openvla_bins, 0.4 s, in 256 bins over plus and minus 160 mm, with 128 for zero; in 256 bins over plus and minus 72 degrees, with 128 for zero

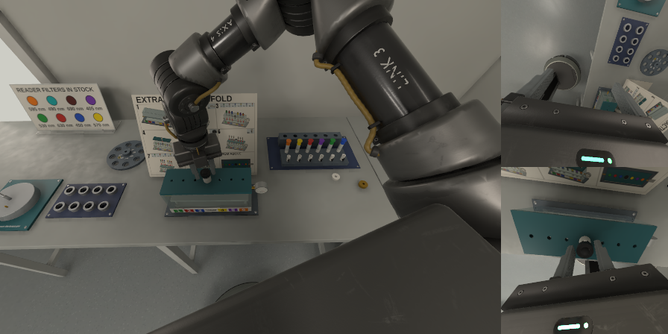R -134 15 564, 0 62 79, 94 -28 21, 36. L -525 56 262, 1 62 79, 3 -78 62, 110. Base. Head -21 52. Camera 621, 0 -62 -79

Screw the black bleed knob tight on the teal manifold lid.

128 128 129 128 76 62 84 128 128 128 128 128 128 255 128 128 128 128 128
